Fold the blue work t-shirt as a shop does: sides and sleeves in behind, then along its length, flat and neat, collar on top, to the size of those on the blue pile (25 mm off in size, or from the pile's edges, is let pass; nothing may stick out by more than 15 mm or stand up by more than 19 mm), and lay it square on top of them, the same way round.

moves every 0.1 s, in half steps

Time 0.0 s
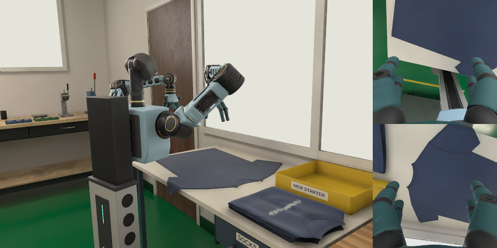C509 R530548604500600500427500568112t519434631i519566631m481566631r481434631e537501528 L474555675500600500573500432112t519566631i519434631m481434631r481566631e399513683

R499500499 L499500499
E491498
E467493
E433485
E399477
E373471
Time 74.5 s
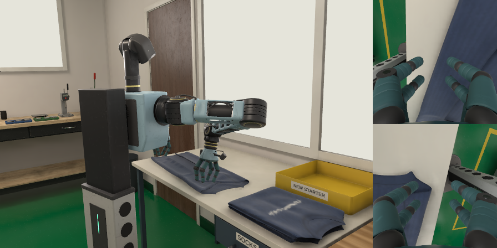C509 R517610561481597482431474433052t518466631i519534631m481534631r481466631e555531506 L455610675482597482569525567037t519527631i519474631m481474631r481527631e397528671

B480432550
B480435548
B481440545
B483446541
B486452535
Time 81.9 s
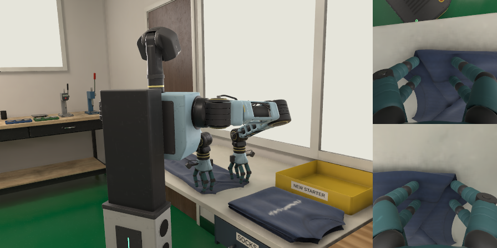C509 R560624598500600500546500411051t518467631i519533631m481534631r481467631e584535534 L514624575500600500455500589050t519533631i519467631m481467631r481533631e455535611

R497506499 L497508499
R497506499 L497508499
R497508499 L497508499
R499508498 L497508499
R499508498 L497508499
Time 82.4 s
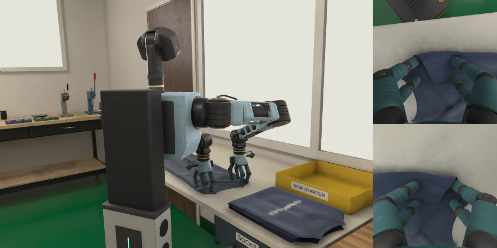C509 R560626598500600500546501411050t518467631i519533631m481534631r481467631e584536534 L514626575500600500455500589050t519534631i519467631m481467631r481533631e456536611

R497498499 L497498499
R497498499t500499500
Lt500500501r500500501
hold
L497500499
Rt501499501 Lt500499500
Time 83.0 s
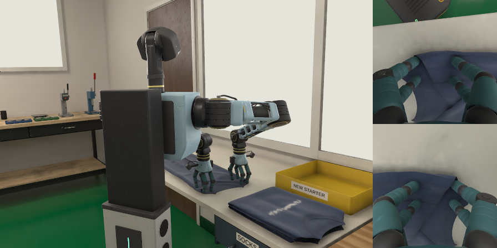C509 R560625598500600500545500411051t519466631i519533631m481534631r481467631e584536534 L514625575500600500455499589050t519534631i519467631m481467631r481533631e456536611

hold
R499500498499500498500
R499502498r500499500 L497504499
R499504498
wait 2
Rt500500499
hold
Rt499500500r500500501 L500504500r500501499
hold
Rt499501500
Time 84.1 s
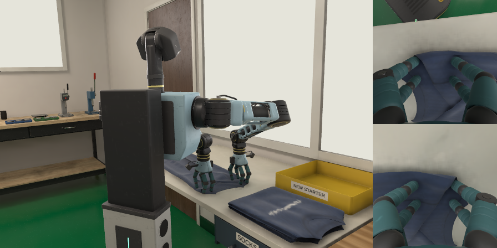C509 R560626598500600501546500411051t518466631i519533631m481534631r481466631e584536534 L514626575499600501455499589050t519534631i519467631m481467631r481534631e456536610

L497504499
R497504499
Lt500500499
Lr500500501
Rt501505501i500495500m500495500r500505500 Lt500495500i500505500m500505500r500496501
R496504502 L497502504
R495504503i500495500m500495500r500505500 L496504504m500505500r500495500
R496504504t500505500i500494500m500495500r500506500 L495504507t500495500i500505500m500505500r500495500
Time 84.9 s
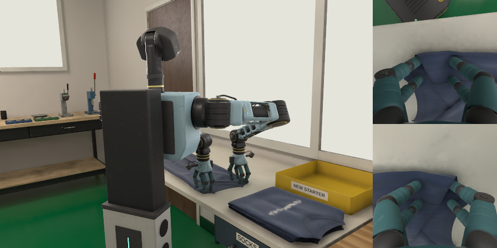C509 R559625599500600501546501411042t519471632i519529631m481529631r481470631e584536535 L514626576500600501455499589042t519530631i519471631m481471631r481531631e456536611

R496504504t500506500i500494500m500495500r500506500 L495504507t500495500i500505500m500505500r500495500
R496504504t500506500i500494500m500495500r500506500 L495504507t500495500m500505500r500495500
R496504504t500506500i500494500m500495500r500506500 L494504505t500495500i500505500m500505500r500495500
R496504504t500506500i500494500m500495500r500506500 L494504505t500496500i500504500m500505500r500495500
R496506504t500506500i500494500m500495500r500506500 L496504504t500496500i500504500m500505500r500496500
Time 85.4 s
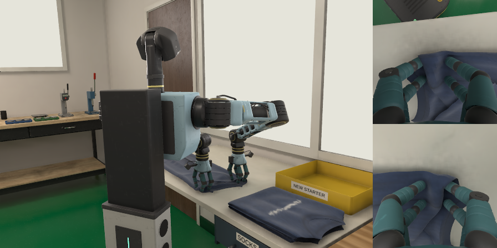C509 R558625601500600501546501411026t519478631i519521632m481523631r481477631e583536536 L513626577500600501455499589030t519524631i519478631m481477631r481524631e454536611

R496504504t500506500i500494500m500495500r500506500 L496504506t500496500i500504500m500505500r500496500
R496504504t500506500i500494500m500495500r500506500 L495504507t500496500i500504500m500505500r500496500
R497504504t500506500i500494500m500495500r500505500 L495504507t500496500i500504500m500505500r500496500
R496504504t500506500i500494500m500495500r500505500 L495504507t500496500i500505500m500505500r500496500
R496506504t500506500i500494500m500494500r500506500 L495504507t500496501m500505500r500496501
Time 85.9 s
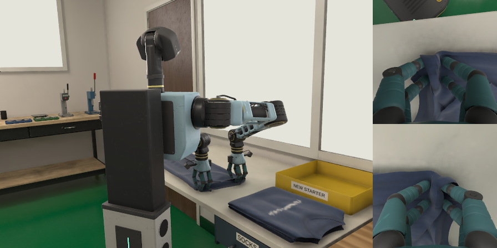C509 R558625602500600501546500411011t519486632i519513632m481517631r481484631e582537537 L512626579500600500455499589019t519518631i519482631m481484631r481519630e453536612

R496506504t500506500i500494500m500494500 L494504505t500502501i500505500m500505500r500496501
R496504504t500506500i500493500m500494500r500506500 L494506505i500505500m500506500r500496501
R497504504t500507499i500493499m500494499r500506499 L496506504i500505500m500506500r500495500
Rt500507499i500492499m500494500r500506500 L496504504i500505500m500506500r500495500
R498506501t500502499i500491499m500494500r500506500 Li500506500m500507499r500495500
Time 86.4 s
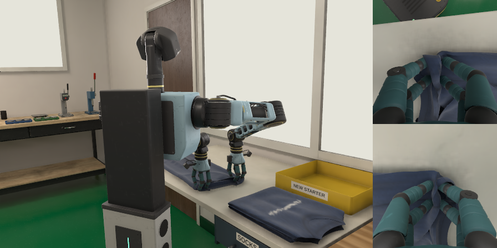C509 R557625603500600500546500411002t519491632i519509633m481510632r481490632e582537538 L512625580500600500455500589016t519519631i519487632m481488632r481514631e452536613

Ri500496498 Li500506500m500508499r500495500
R499506498m500493499r500507499 L498506501t500501500i500506500m500508499r500494500
R499504498m500492499r500502499 Li500507499m500508499r500498499
Rt500506497i500488495m500490495r500510495 L498506501i500507499m500503498
Rt500517492i500472485m500475485r500526486 Li500507499
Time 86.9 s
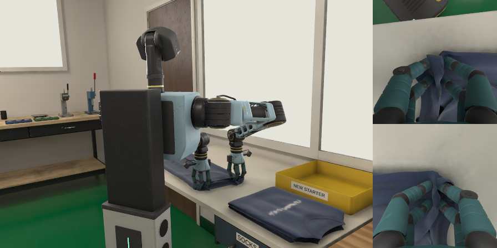C509 R557625603500600500545500411001t519491631i519508632m481508632r481490632e581537539 L512625580500600500455500589010t519520631i519494632m481491633r481514632e452536613

Rt500525485i500460472m500463472r500538473 Li500507499
Rt500529481i500457465m500460467r500542467 Lt500490497i500515492m500519492r500484494
Lt500480491i500528480m500533480r500469483
Lt500472485i500537467m500542466r500459470
Li500535469m500540467r500460471
hold
Li500534470
R498500501 L496500502499500498500
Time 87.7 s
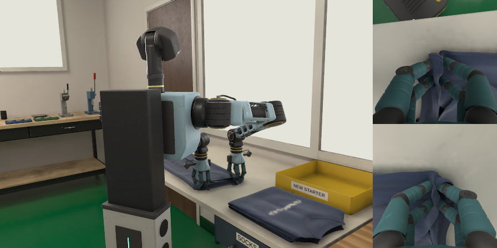C509 R557625603500600500546500411000t519491631i519507632m481507632r481491632e581537539 L512626580500600500455500589002t519517629i519499630m481495631r481512630e452536613

R497494504497502499500 L496492504497500499500
R495486509 L494484510496500497500
R493478512495500498500 L491478513495500498500
R490474516495500498500 L488474517494500496500
R487472518494500496500 L487474518494500496500t500475487
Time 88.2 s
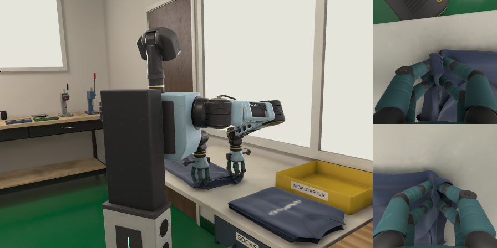C509 R557623605501600498545497411000t519491631i519507632m481507632r481491632e580536540 L511623582501600498455502589001t519517629i519499630m481495631r481512630e449534615

R486472521494500496500 L486474521493500495500
R485472523493500495500 L485474523491500495500
R485472528490500494500 L485472528489500496500
R482472531490500494500 L482472531488500495500
R481472534488500493500 L481472534488500495500
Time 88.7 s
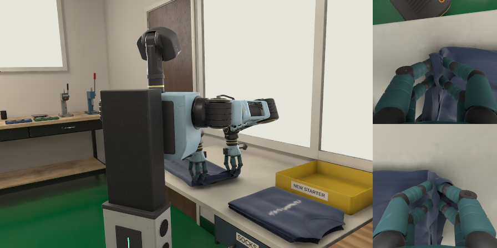C509 R554617610504600492545491411000t519491631i519507632m481507632r481491632e576534547 L508617587504600492455509589001t519517629i519499630m481495631r481512630e441532618

R480472537488500493500 L477474536488500493500
R478476537487500491500 L478476537486500494500
R477480538488500493500 L477480538486500494500
R477484538488500493500 L477486538486500494500
R478486537488500493500 L478490537488500495500
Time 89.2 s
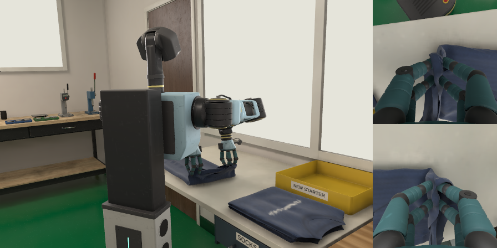C509 R550613617509598482544481412000t519491631i519507632m481507632r481491632e565535557 L504613594509598482455520587001t519517629i519499630m481495631r481511630e430531621

R478490537489500492500 L480492537488500495500
R480492537489500492500 L480492537488500495500
R480494537490500494500 L478494537488500495500
R480494537490500494500 L478494537490500494500
R481496534492500493500 L478496537490500494500
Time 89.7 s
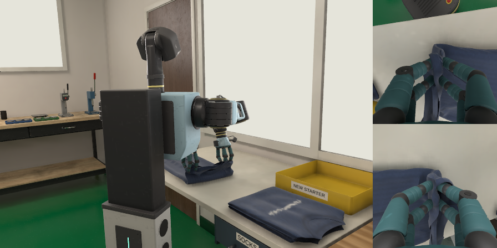C509 R546611625512596474543471414000t519491631i519507632m481507632r481491632e548538566 L500611602513596475456529585001t519516629i519499630m481495631r481511630e421533622

R484496521e348544531 L478496537490500494500
R488496508498500496500e384534517 L480498532491500495500
Re434520506 L487498520
hold
hold
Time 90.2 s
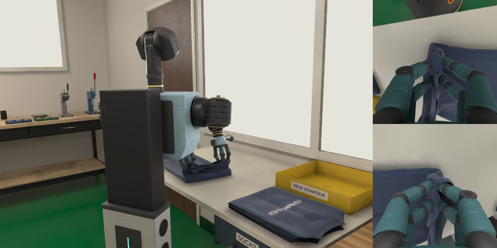C509 R544611629514595472542468415000t519491631i519507632m481507632r481491632e528544569 L497611608516594470457534584001t519516629i519499630m481495631r481511630e416534622

hold
hold
hold
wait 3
L502500495
hold
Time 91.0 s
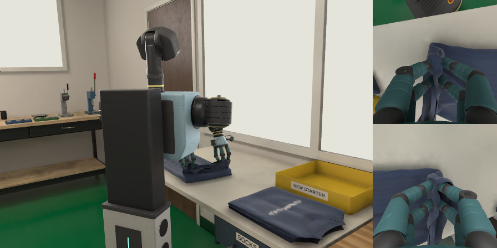C509 R544611629515595472542468415000t519491631i519507632m481507632r481491632e528544569 L497611608516594470457534584001t519516629i519499630m481495631r481511630e416534622

hold
hold
L501498497
Re518494500
Re516494501 B503504500
B510513500
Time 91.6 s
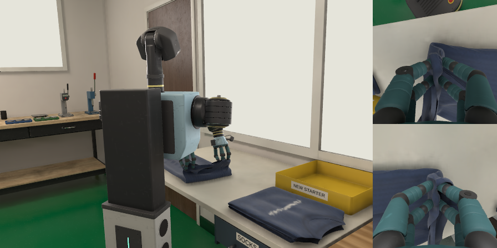C509 R544611629515595472542469415000t519491631i519507632m481507632r481491632e527544569 L497611608516594470457534584001t519516629i519499630m481495631r481511630e416534623

B518524500
B526535500
B533544500
B537550500
B539551500
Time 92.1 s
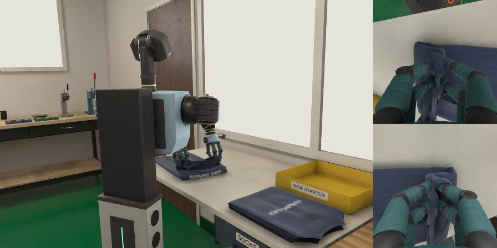C509 R534611649515595472542468415000t519491631i519507632m481507632r481491632e519543590 L487611629516594470457534584001t519516629i519499630m481495631r481511630e406534643

R499496494500500500500 B538550500
B534545500
L502498495500500500500 B529538500
B522529500
B513518500
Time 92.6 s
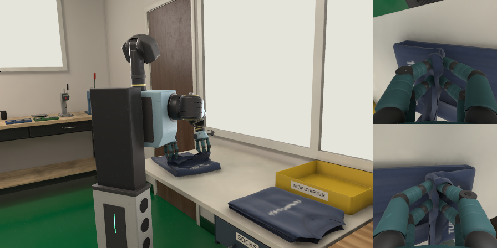C509 R521611675515595471542468415000t519491631i519507632m481507632r481491632e506543614 L474611653516594469457535584001t519516629i519499630m481495631r481511630e394534667

hold
hold
hold
hold
hold
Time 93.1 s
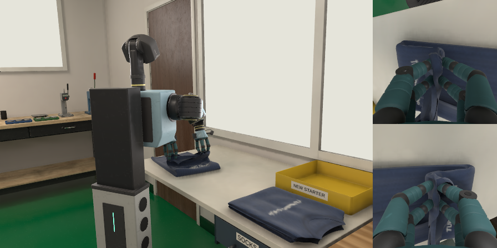C509 R521611675514595472542469415000t519491631i519507632m481507632r481491632e505543616 L474611654516594470457534584001t519516629i519499630m481495631r481511630e393534669

hold
hold
hold
hold
hold
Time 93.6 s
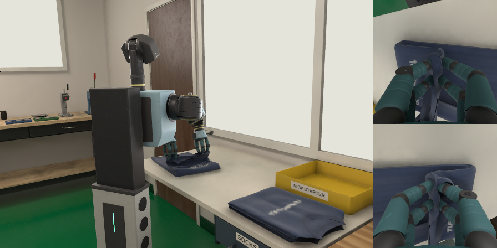C509 R520611675515595472542468415000t519491631i519507632m481507632r481491632e505543616 L474611654516594469457534584001t519516629i519499630m481495631r481511630e392534669

hold
B504506500
B512517500
B522530500
B530540500
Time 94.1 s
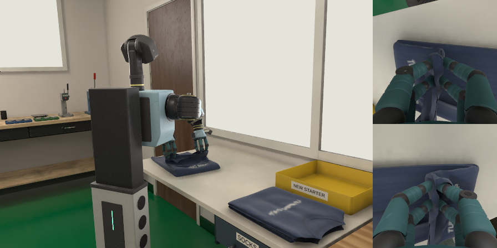C509 R518610681514595472542469415000t519491631i519507632m481507632r481491632e502543622 L471611660515594470457534584001t519516629i519499630m481495631r481511630e389534676

B534546500
B535548500
B533545500
B528537500
B520527500
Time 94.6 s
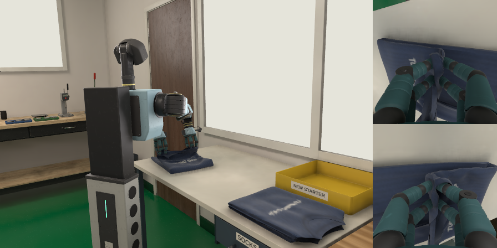C509 R503611708515595471542468415000t519491631i519507632m481507632r481491632e489543648 L457611687516594469457535584001t519516629i519499630m481495631r481511630e376534701

B510514500
hold
hold
hold
hold
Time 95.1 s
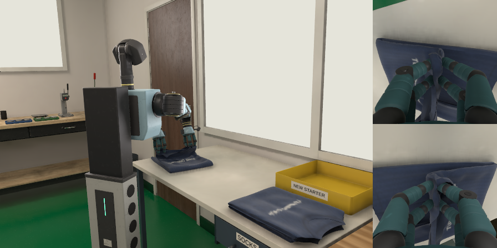C509 R502611710514595472542469415000t519491631i519507632m481507632r481491632e487543651 L456611689516594470457534584001t519516629i519499630m481495631r481511630e374534705

hold
hold
hold
hold
hold
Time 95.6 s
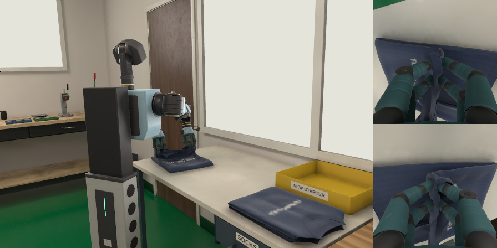C509 R502611711515595472542468415000t519491631i519507632m481507632r481491632e487543651 L455611690516594469457534584001t519516629i519499630m481495631r481511630e374534705

hold
Re488506499
R500498491 L500500496 B501501500
R501498488 L502500495
L501500493 B501502500
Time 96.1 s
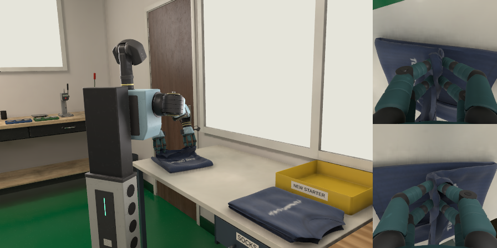C509 R502611711514595472542468415000t519491631i519507632m481507632r481491632e484544651 L455611690516594469457534584001t519516629i519499630m481495631r481511630e374534705

R502500490 L501498493 B501502500
L501498493
hold
R503498492
hold
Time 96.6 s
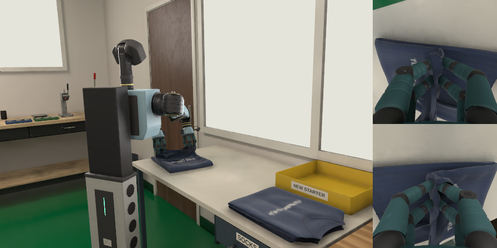C509 R502611711514595472542468415000t519491631i519507632m481507632r481491632e481545652 L455611690516594469457534584001t519516629i519499630m481495631r481511630e374534705

hold
hold
R499498494
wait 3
R499500498503500501500 L498500501503500501500
R492496515508498503500 L497502504505500502500
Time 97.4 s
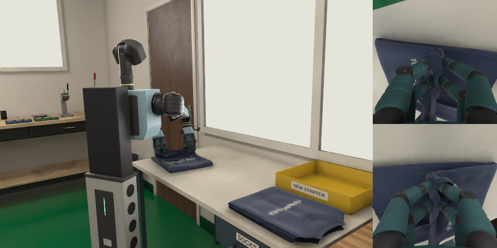C509 R502611711514595472542468415000t519491631i519507632m481507632r481491632e480546652 L455611690516594470457534584001t519516629i519499630m481495631r481511630e374534705

R475488539518490505500e554458505 L495504509509500505500
R487500518517496507500e586422507 L495506512510500506500
R499512498513502509500e580424503 L494508514512500507500
R510522484510508511500e564440498 L492508515512500507500
R506520495512508512500e542476495 L492510515514500506500
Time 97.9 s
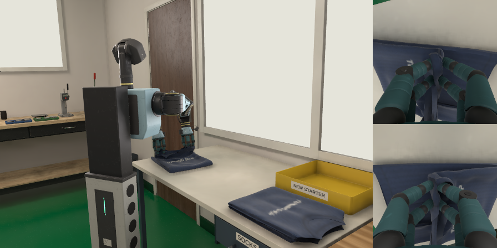C509 R499612715511598481545478414000t519491631i519507632m481507632r481491632e493534652 L454613693512596476456527586001t519516629i519499630m481495631r481511630e375533705

R496512511517504512500 L492510515514500506500
R491512518519502511500 L491512518515500508500
R491512518519500511500 L491514518515500508500
R489514519518500509500 L491514518515500508500
R491514518518500509500 L490516516515500508500
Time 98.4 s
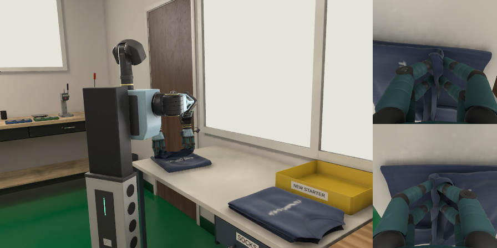C509 R498615719504600492545491411000t519491631i519507632m481507632r481491632e498532651 L452615697507599485455516588001t519517629i519499630m481495631r481511630e377532705

R490516516518500509500e518512496 L492516515514500506500
R492516515517500507500e521514492 L491518513514500506500
R493518512515500508500 L493518512512500505500
R494518510512500505500 L494518510509500505500
R496512506509500505500 L496512506506500504500
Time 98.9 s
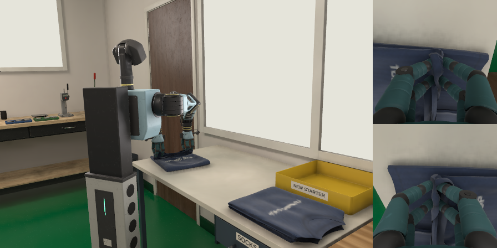C509 R496619723499600502545503411000t519491631i519507632m481507632r481491632e501534650 L451619700503600494455507589001t519517629i519499629m481495631r481511630e379532705

hold
hold
hold
Ri500458466
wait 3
R500500496 L497500499
hold
hold
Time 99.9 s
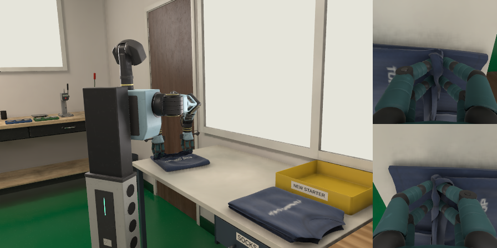C509 R496620723498600505545505411000t519491631i519507632m481507632r481491632e502534650 L450620701502600495455505589001t519517629i519499629m481495631r481511630e380532705

hold
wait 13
R502498495 L500500496 B501501500
R503498492 L503500492 B502502500
R505500487 L504500489 B503504500
R505500484 L505500484 B504505500
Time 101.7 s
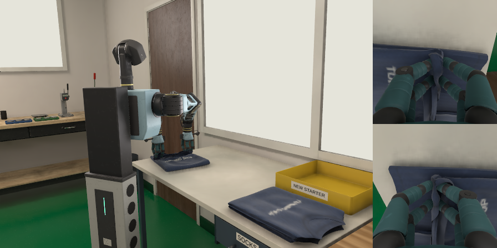C509 R496620723498600505545505411000t519491631i519507632m481507632r481491632e503533651 L450620701502600495455505589001t519517629i519499629m481495631r481511630e380532706

R507500479 L505498479 B505507499
R508498476 L508498476 B506508499
R511498472 L511498472 B507509499
R513498467 L512500470 B509510500
R514498466 L514500466 B509512500
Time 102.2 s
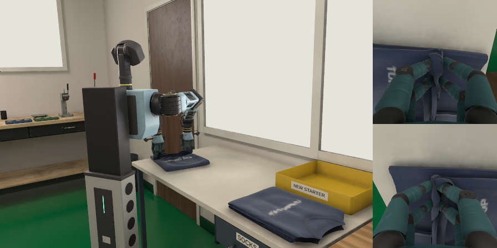C509 R496620724498600505545505411000t519491631i519507632m481507632r481491632e506529653 L450620701502600496455505589001t519517629i519499629m481495631r481511630e380532711

R515500463500498500500 L515500463 B510513499
R514498462 L514500462 B510513499
R515498459 L515498459 B511513499
R517498458 L515500459 B510513499
R517500458 L515500459 B510513499
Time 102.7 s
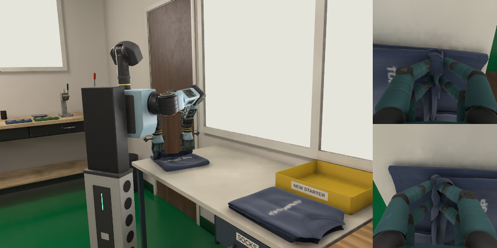C509 R496620724498600505545506411000t519491631i519507632m481507632r481491632e509523657 L450620701502600495455505589001t519517629i519499629m481495631r481511630e381533718

R515500459 L515500459 B510513500
R514498462 L514498462 B510512500
R515498463 L514500462 B510512499
R514498466 L513500464 B509511499
R512498467 L512500467 B508510499
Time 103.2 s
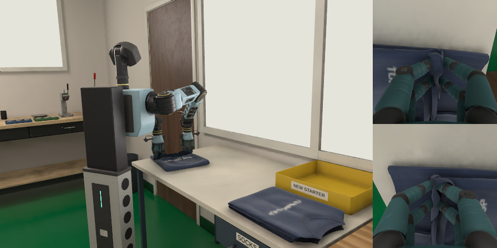C509 R496620723498600505545506411000t519491631i519507632m481507632r481491632e511519660 L450620701502600495455505589001t519517629i519499629m481495631r481511630e382534724

R510500470 L510498470500498500500 B507508500
R510498475 L509498473 B506507500
R508500480 L507500479 B505506500
R505500484 L505500484 B503505499
R504500489 B502503499
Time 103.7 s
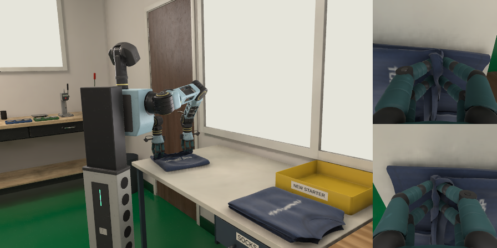C509 R496620723498600505545505411000t519491631i519507632m481507632r481491632e512517662 L450620700502600495455505589001t519517629i519499629m481495631r481511630e383534728

hold
R502498495
hold
L499500498
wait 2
R499488494497502499500 L502488495500502500500
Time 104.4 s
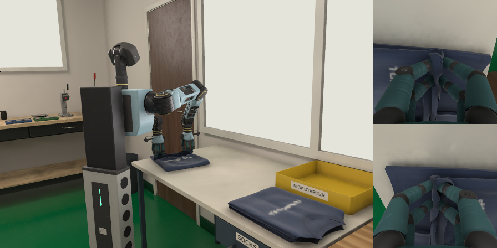C509 R497620722498600505545505411000t519491631i519507632m481507632r481491632e512517662 L450620700502600495455505589001t519517629i519499629m481495631r481511630e384534728

R502478490495502498500e504496496 L504478489
R503470487491504496500e504496496 L504470487500504500500
R504470489491504496500e506498495 L504470487499504498500
R504470489490504494500e504498496 L504470489499504498500
R503470492491504496500e504500498 L503472492497504499500
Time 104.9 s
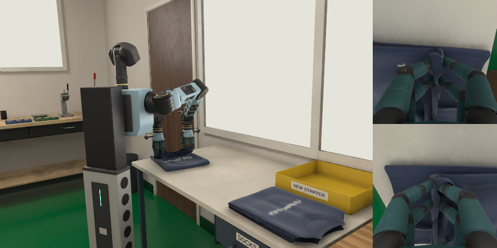C509 R497615721500600500543500410000t519491631i519507632m481507632r481491632e513515660 L451615698503600495457506590001t519517629i519499629m481495631r481511630e384532728

R502472495488504495500e500504500 L501472493497506499500
R501474497489504496500e497506504 L502474495
R501474497491502496500e498508505 L501474497497504499500
R499474498491500496500e497506504 L500474500495502498500
R500474500491500496500e497508504 L499474503494500496500
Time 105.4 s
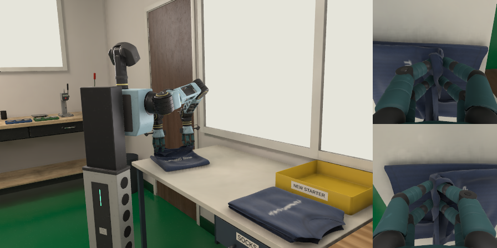C509 R498610720503600493541492409000t519491631i519507632m481507632r481491632e513515660 L452610698503600493459508591001t519517629i519499629m481495631r481511630e383530728

R498476501491500496500e495510507 L499476503491500496500
R499480503e496512509 L498480505
R499484503494500496500e496514509 L498484505492500497500
R499490503494500496500e494516510 L496490506494500496500
R497492504494500496500e494520510 L496494506494500496500
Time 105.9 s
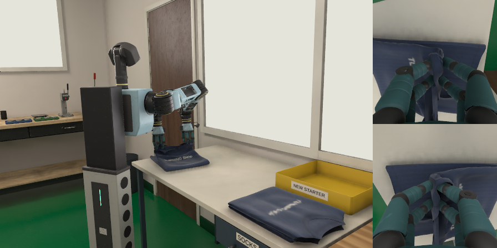C509 R498606721506599488541487410000t519491631i519507632m481507632r481491632e513517661 L452606699506599488459514590001t519517629i519499629m481495631r481511630e380529729

R496496504494500496500 L495496507494500496500
R495496507495500498500 L494496510495500498500
R496498509495500498500 L492498511495500498500
R496498509495500498500 L493498513
R495498512496500497500 L491498513496500497500
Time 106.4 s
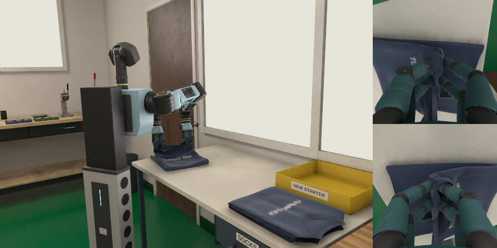C509 R498606722507598483541482410000t519491631i519507632m481507632r481491632e511519663 L451606701507598484460518590001t519517629i519499629m481495631r481511630e376530730

R493498513496500497500 L492498515496500497500
R491498513 L490500516495500498500
R491498513496500497500 L490500516
L493500513
R497498504499500498500
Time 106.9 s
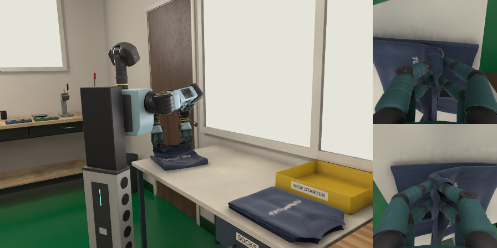C509 R496606725508598481540479411000t519491631i519507632m481507632r481491632e507521666 L450606704508598481460521589001t519517629i519499629m481495631r481511630e373531730

hold
hold
hold
hold
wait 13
R497506499 L496506500499500498500
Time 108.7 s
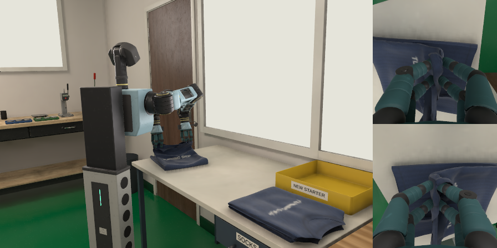C509 R496606725509598481540479411000t519491631i519507632m481507632r481491632e507521667 L450606704508598481460521589001t519517629i519499629m481495631r481511630e373531730

R496514502 L495514503
R496522504497500499500 L494522505497502499500
R496524506 L495524507497502499500
R496524506496500497500 L496524506
R496524506 L496524504496500497500
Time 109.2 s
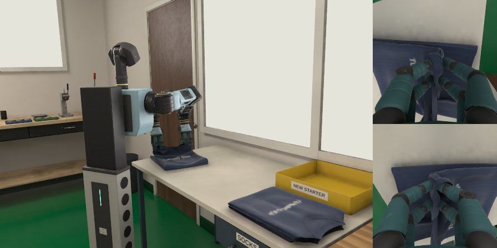C509 R496610727509597480540478411000t519491631i519507632m481507632r481491632e504525668 L449610706509597479461522589001t519517629i519499629m481495631r481511630e372533730

R496524504 L496522504
R496522504497500499500 L496522504
R496522505 L496522505497500499500
R496520504497500499500 L497522504
R496520502 L496520504496500497500
